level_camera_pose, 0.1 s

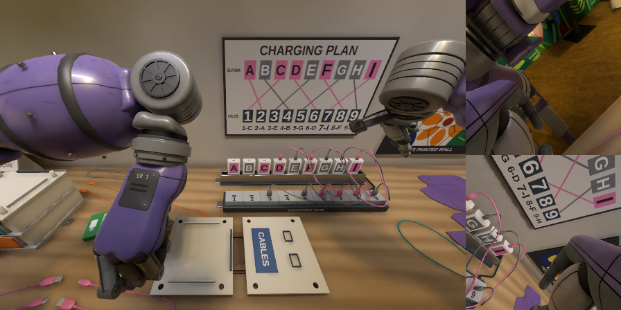R 383 190 331, 60 80 -8, 26 -10 96, 13, tips 15 27 124, 16 67 126, 6 43 74, -10 40 66. L -111 242 116, 0 100 0, 20 0 98, 12, tips 17 -28 107, 18 -66 108, 6 -44 74, -10 -40 66. Base. Head 0 33. Camera 441, 0 54 84, 100 0 0
R596547333560580492526490596013t500500500i500500500m500500500r500500500 L472560279500600500520500598012t500500500i500500500m500500500r500500500 B500500500 E500500

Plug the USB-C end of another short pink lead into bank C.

R595547333560580492526490596014 B500526501
